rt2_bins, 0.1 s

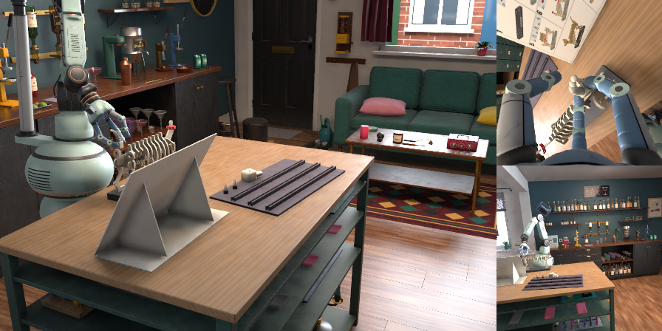R -224 -401 217, 1 -65 -76, 1 76 -65, 35, tips 0 -39 147, 17 8 147, -16 8 147. Base. Camera -1505 -1522 683, 85 42 -32, 45 -89 0

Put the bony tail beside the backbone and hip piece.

0 127 128 126 130 128 127 219 128 128 128 128 128 128 128 128 128 128 128 128
